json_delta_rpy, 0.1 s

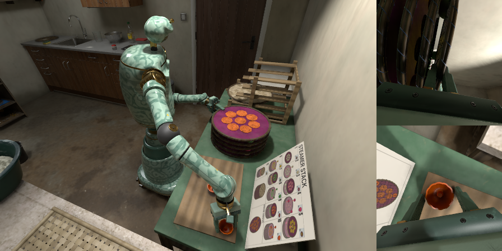R 347 -764 34, 5 -31 -95, -98 -19 1, 70. L 481 -72 144, 51 -86 1, -1 1 100, 14. Base. Camera 193 -1078 837, 4 78 -62, 100 -8 -4

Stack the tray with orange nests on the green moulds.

{"right": {"grip": 0.36}, "left": {"grip": 0.24}}
